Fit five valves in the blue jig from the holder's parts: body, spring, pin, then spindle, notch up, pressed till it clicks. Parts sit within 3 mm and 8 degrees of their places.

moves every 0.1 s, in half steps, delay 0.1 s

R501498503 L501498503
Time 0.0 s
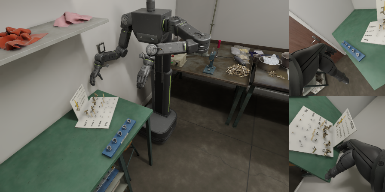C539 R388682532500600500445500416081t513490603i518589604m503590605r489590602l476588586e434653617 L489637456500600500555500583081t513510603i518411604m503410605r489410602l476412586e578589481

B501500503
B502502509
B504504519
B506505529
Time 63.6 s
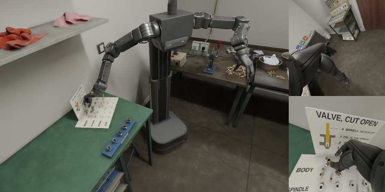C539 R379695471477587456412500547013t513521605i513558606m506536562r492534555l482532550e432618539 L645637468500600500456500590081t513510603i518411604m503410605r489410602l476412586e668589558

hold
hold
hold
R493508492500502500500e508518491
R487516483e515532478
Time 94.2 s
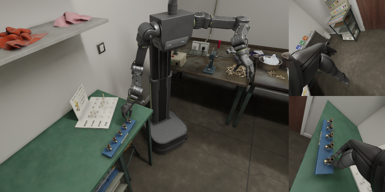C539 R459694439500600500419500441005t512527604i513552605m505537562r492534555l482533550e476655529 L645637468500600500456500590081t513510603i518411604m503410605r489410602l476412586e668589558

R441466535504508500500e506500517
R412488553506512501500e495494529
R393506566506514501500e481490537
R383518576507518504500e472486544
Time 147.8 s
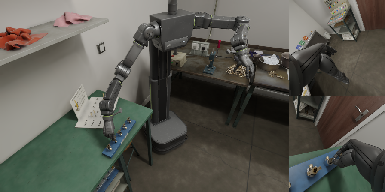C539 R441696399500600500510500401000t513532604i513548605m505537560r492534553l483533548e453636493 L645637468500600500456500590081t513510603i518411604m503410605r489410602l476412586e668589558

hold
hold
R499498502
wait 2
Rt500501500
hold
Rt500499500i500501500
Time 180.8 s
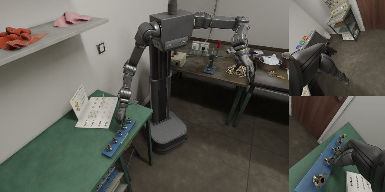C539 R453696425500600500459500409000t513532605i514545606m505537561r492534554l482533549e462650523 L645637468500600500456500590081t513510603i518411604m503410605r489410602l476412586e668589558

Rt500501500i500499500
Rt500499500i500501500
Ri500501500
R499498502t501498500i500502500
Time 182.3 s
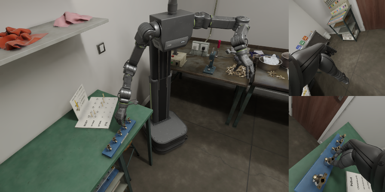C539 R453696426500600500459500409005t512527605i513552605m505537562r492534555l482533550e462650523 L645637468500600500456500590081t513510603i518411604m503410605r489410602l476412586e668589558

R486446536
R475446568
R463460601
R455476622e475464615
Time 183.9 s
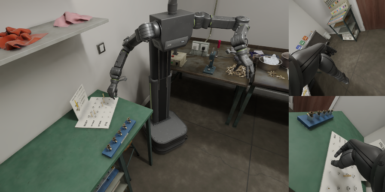C539 R428694495500600499459500409005t512527605i513552605m505537562r492534555l482533550e461618580 L645637469500600500456500590081t513510603i518411604m503410605r489410602l476412586e668589558

R464554590e524494518
R477552560
R488538532502500501500
R495522513
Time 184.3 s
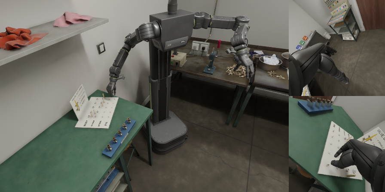C539 R423702508500600499459499409005t512527605i513552605m505537562r492534555l482533550e464617582 L645637469500600500456500590081t513510603i518411604m503410605r489410602l476412586e668589558

hold
hold
hold
hold
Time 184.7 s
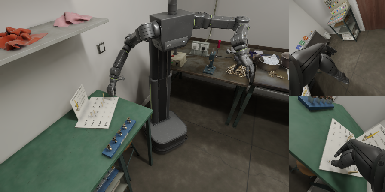C539 R423704509500600500459500409005t512527605i513552605m505537562r492534555l482533550e464617582 L645637469500600500456500590081t513510603i518411604m503410605r489410602l476412586e668589558

hold
hold
R499500497
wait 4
R499516502
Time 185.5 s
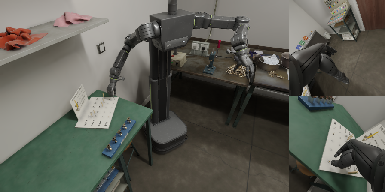C539 R423704509500600500459500409005t512527605i513552605m505537562r492534555l482533550e464617582 L645637469500600500456500590081t513510603i518411604m503410605r489410602l476412586e668589558

R499532502
R499542502
R500540500
R498528499
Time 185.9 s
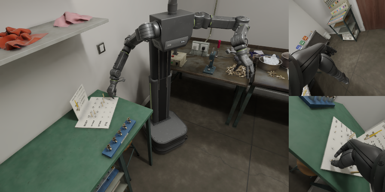C539 R423709509500600500459500409005t512527605i513552605m505537562r492534555l482533550e463620580 L645637469500600500456500590081t513510603i518411604m503410605r489410602l476412586e668589558

hold
R499506502
hold
hold
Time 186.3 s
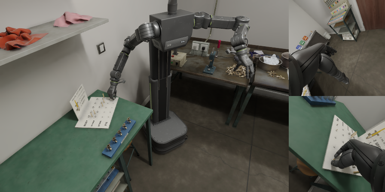C539 R423711509500600500459500409005t512527605i513552605m505537562r492534555l482533550e462620579 L645637469500600500456500590081t513510603i518411604m503410605r489410602l476412586e668589558

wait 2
Rt500507499i500496500
hold
Rt500506500i500495500
Rt500504500i500495500
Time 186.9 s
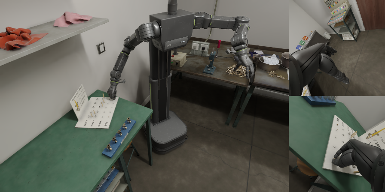C539 R423711509500600500459500409000t512533604i513548605m505537562r492534555l482533550e462620579 L645637469500600500456500590081t513510603i518411604m503410605r489410602l476412586e668589558

Rt500504500i500495500
Rt500501499i500498499
hold
Rm500500499r499500499l500500499
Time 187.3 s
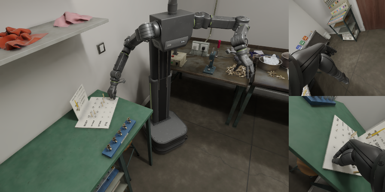C539 R423711509500600500459500409000t512533604i514547605m505537562r492534555l482533550e462620579 L645637469500600500456500590081t513510603i518411604m503410605r489410602l476412586e668589558

hold
Ri500499500
hold
Rt501502500
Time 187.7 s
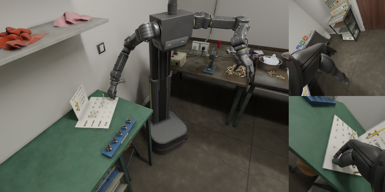C539 R423711509500600500459500409000t512533604i513547606m505537561r491534554l482533549e462620579 L645637469500600500456500590081t513510603i518411604m503410605r489410602l476412586e668589558

hold
hold
R500496500t500501500
hold
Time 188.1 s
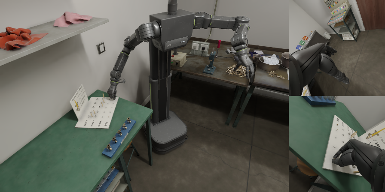C539 R423711509500600500459500409000t513533605i513547606m505537561r491534554l482533549e462620579 L645637469500600500456500590081t513510603i518411604m503410605r489410602l476412586e668589558

R498496499
Rt500502499i500498499
hold
hold
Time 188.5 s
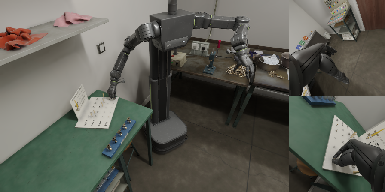C539 R423710509500600500459500409000t513533604i514547605m505537561r491534554l482533549e462620579 L645637469500600500456500590081t513510603i518411604m503410605r489410602l476412586e668589558

hold
R499494502
R500488500
R501472498
R503458490500498500500
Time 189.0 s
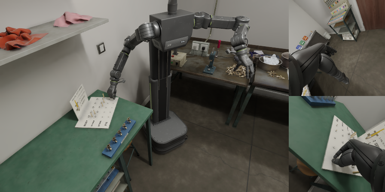C539 R423709509500600500459500409000t512533604i514547605m505537561r491534554l482533549e463620580 L645637469500600500456500590081t513510603i518411604m503410605r489410602l476412586e668589558

R510444459500494500500
R520440426500486500500
R528446391500482500500
R533458371500478500500
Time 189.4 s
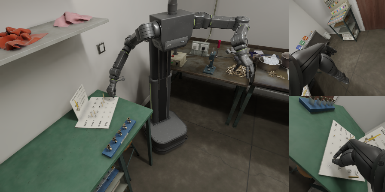C539 R425701502500600500463500407000t512533604i514547605m505537561r491534554l482533549e462620579 L645637469500600500456500590081t513510603i518411604m503410605r489410602l476412586e668589558

R533470358500476500500
R536478352498474499500
R537484351498474499500
R539486352498474499500
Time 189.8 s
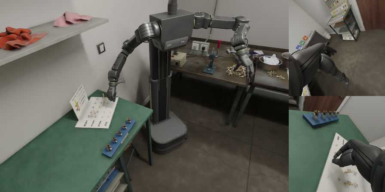C539 R430696480500600500475500403000t512533604i514547605m505537561r491534554l482533549e455628567 L645637469500600500456500590081t513510603i518411604m503410605r489410602l476412586e668589558

R539488352500474500500e457546386
R536488352499474502500
R537488351499474502500
R536486352499476502500
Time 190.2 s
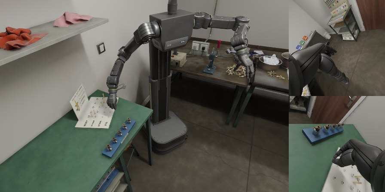C539 R436695456500600500490500401000t512533604i514547605m505537561r491534554l482533549e448635548 L645637468500600500456500590081t513510603i518411604m503410605r489410602l476412586e668589558

R538486353500476500500
R538488353498476499500
R537488355498474499500
R536488361497476501500
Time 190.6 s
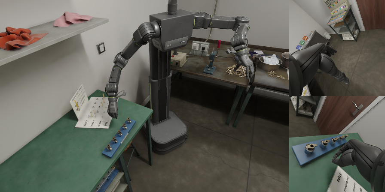C539 R443693430500600501505501400000t512533604i514547605m505537561r491534554l482533549e444636526 L645637468500600500456500590081t513510603i518411604m503410605r489410602l476412586e668589558

R528488382497480501500
R521490411499484502500
R512492447
hold
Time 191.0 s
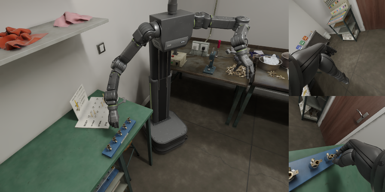C539 R446692414500600500514500401000t512533604i514547605m505537561r491534554l482533549e444635509 L645637468500600500456500590081t513510603i518411604m503410605r489410602l476412586e668589558

R502496492
hold
R502498501
hold
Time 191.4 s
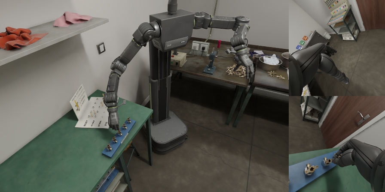C539 R447692412500600500515500401000t512533604i514547605m505537561r491534554l482533549e444635508 L645637469500600500456500590081t513510603i518411604m503410605r489410602l476412586e668589558

hold
hold
R501498505
hold
hold
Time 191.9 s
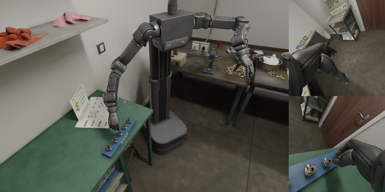C539 R447692412500600500515500401000t512533604i514547605m505537561r491534554l482533549e444635508 L645637468500600500456500590081t513510603i518411604m503410605r489410602l476412586e668589558

hold
hold
R501510503
R501522503
R501528503
